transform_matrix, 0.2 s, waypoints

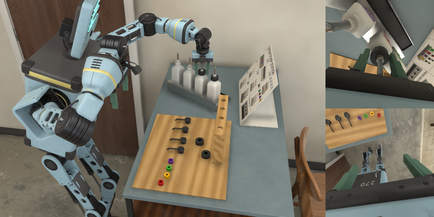R 318 -181 432, 0 0 -100, 0 -100 0, 110. L 543 449 189, 0 0 -100, 99 17 0, 48. Base. Camera 741 -1183 1172, -20 77 -60, 97 23 -4
right matrix: 1.000 0.000 -0.003 0.318 0.000 -1.000 -0.001 -0.181 -0.003 0.001 -1.000 0.432; gripper: 0.110
left matrix: -0.168 0.986 0.001 0.543 0.986 0.168 0.003 0.449 0.003 0.002 -1.000 0.189; gripper: 0.048
base: 0.000 0.000 0.000

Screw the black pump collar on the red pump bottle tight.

right matrix: 1.000 -0.001 -0.003 0.318 -0.001 -1.000 -0.002 -0.181 -0.003 0.002 -1.000 0.433
left matrix: -0.600 0.800 0.000 0.543 0.800 0.600 0.003 0.449 0.003 0.002 -1.000 0.189
